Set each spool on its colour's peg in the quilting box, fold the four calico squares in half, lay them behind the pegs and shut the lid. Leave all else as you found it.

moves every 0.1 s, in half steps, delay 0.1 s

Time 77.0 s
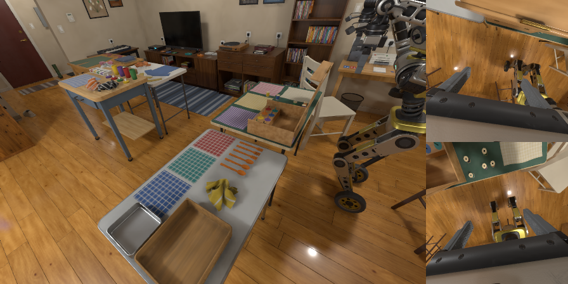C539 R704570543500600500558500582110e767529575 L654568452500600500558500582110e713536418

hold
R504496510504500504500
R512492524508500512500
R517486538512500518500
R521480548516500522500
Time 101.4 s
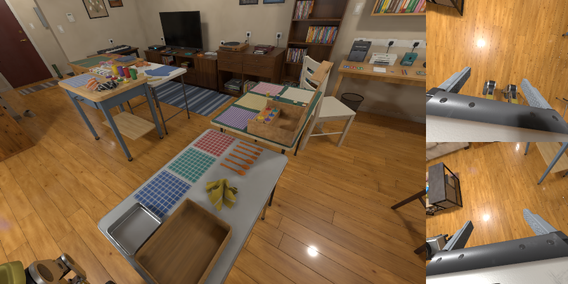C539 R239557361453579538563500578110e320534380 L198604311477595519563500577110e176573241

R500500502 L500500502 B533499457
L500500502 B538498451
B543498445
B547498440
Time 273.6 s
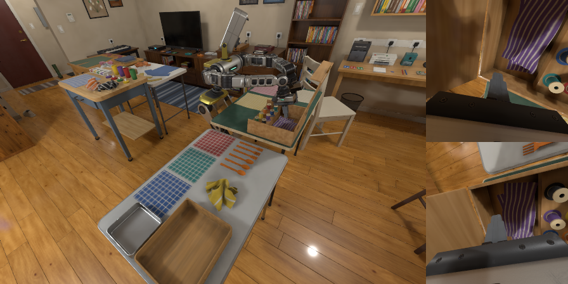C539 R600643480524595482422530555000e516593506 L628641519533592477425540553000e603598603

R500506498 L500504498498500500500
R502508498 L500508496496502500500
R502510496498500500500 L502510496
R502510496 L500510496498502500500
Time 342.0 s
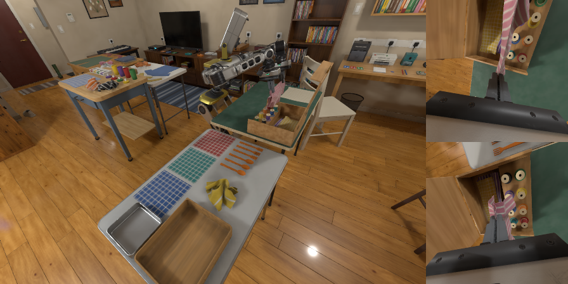C539 R583616506524596484422529555002e503586503 L608616542518595475422529556002e616582624

R523502440492500492500 L523502444490500492500
R529502444492500490500e502502500 L529502446490502492500
R535504451492500490500e510504502 L535504451488502492500
R539504453490500488500e516514500 L541504453488502490500
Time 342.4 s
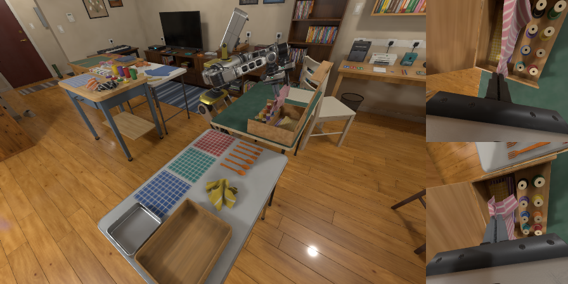C539 R588616494530593479424536553002e503587502 L613616530522593469424536554002e611583616

R541504455490500488500e520512502 L545504455488502490500
R543504455492500488500 L545504455488502490500
R541506457492500488500 L545506457488500490500
R541508457492500490500 L543508459490500490500
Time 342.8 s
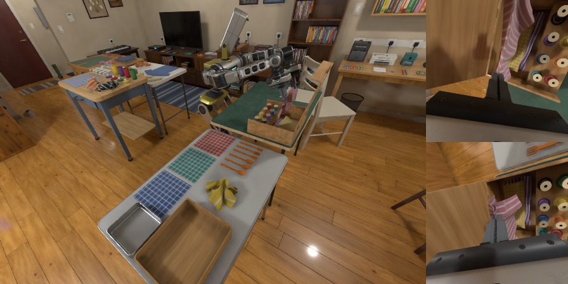C539 R597617484537589474427545551002e507589503 L621618520528588462428546552002e608586612

R537512463492500490500 L537512465490502492500
R530518468494502490500 L532518471492502492500
R522526476494502492500 L526524476494500494500
R518532482496500496500 L520530482496500496500
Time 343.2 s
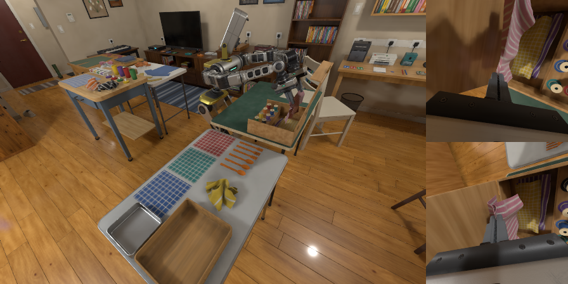C539 R604621477543585470431553549002e511592504 L629621512532584456431553550002e605589607

R514536488498500498500 L516536490
R512538492498500498500 L514538494498500498500
R508536492498500498500 L512536494498500496500
R508534492498500498500 L510534494
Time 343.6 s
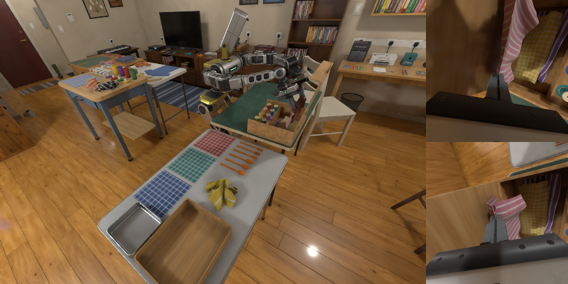C539 R607628475545584468432555548002e512596504 L632628510534583455432555549002e605594606

R508532492498500498500 L510532494498500498500
R510532494 L512532494
R510528494500500498500 L512530494
R510528492500500498500 L510528494
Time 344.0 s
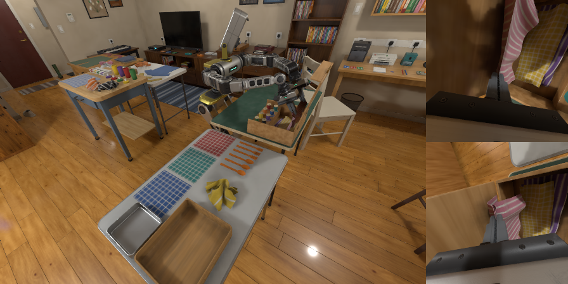C539 R609635473546583468432556547002e513599504 L634635508535582454433556548002e605598605

R508528492498500498500 L510526494498500498500
R506526494 L508524494e498506498
R504516496 L506516496
hold
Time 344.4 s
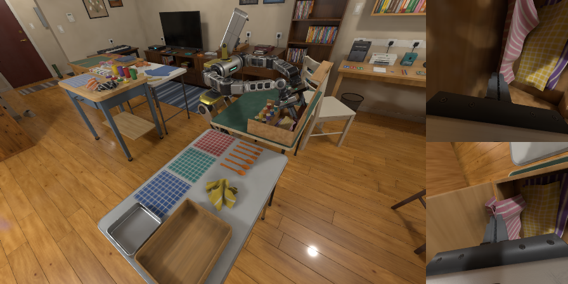C539 R611641472547582467433557547002e514602504 L636641507536581453433557548002e604601604

hold
hold
hold
hold
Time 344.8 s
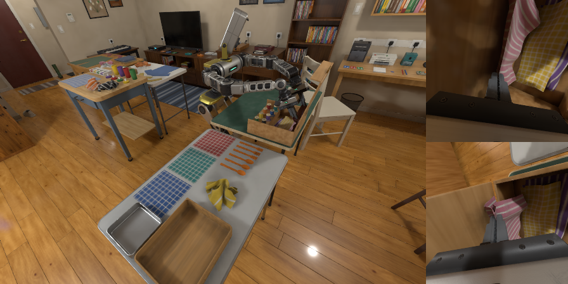C539 R611641472547582467433557547002e515602504 L636641507536581453433557548002e604601604

hold
hold
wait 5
R500508500 L500508500
R500514500 L498514500
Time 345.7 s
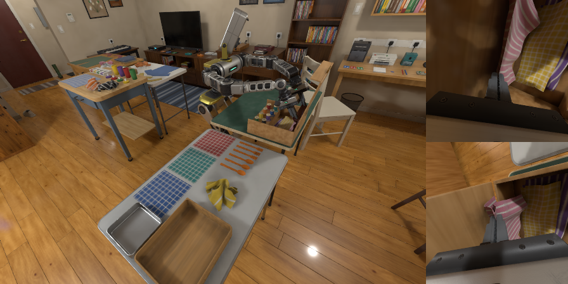C539 R611641472547582467433557547002e515602504 L636641507536581453433557548002e604601604

R500520500 L498520500
R500520502 L498520502
R496518506 L494518504
R490514510502500502500 L490514508502500502500
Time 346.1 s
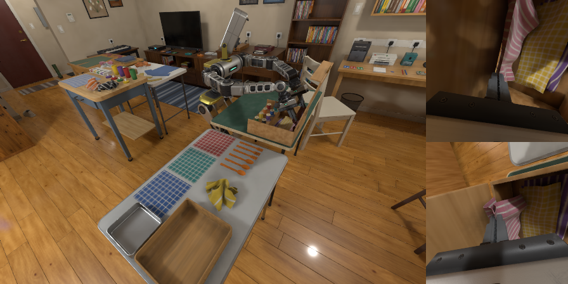C539 R611644472546582467433557547002e515604504 L635644507536581453433557548002e605602604

R484510512 L486512510
R484508514502500502500 L482510512502500504500
R482508512502500504500 L480508514502500504500
R482508512504500504500 L482506514502500504500
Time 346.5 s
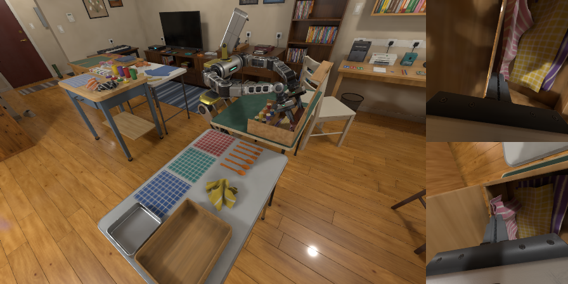C539 R608647474546583468432556548002e512604502 L633647509535582454432556548002e607603606

R482508514504500504500 L484508512504500504500
R482508512 L482508512
R484508512502500504500 L482506512502500502500
R486506512 L486506512502500502500
